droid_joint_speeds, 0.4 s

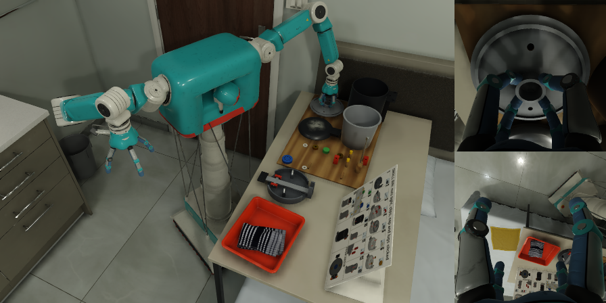R joints 54 105 -22 102 -66 115 114, 320 -494 450, 0 0 -100, 0 100 0, 126, tips 0 -73 123, 72 0 123, 0 72 123, -72 0 123. L joints 10 111 -73 103 -68 26 58, 162 641 44, 0 0 -100, 30 95 0, 35, tips 0 24 123, 23 0 123, 0 -24 123, -25 0 123. Torso joints 496. Base. Camera 1149 -697 1239, -59 40 -70, 59 81 -3

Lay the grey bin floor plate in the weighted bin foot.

[0.01, 0.00, 0.00, 0.00, 0.00, 0.01, 0.01, 0.00, 0.000, 0.000, 0.000, 0.000, 0.000, 0.000, 0.000, 0.000, 0.000, 0.000, 0.000, 0.000, 0.09, 0.17, 0.35, 0.57, -0.64, 0.30, 0.97, 0.84, 0.000, 0.000, 0.000, 0.000, 0.000, 0.000, 0.000, 0.000, 0.000, 0.000, 0.000, 0.000, 0.000, 0.000, 0.000, 0.000]
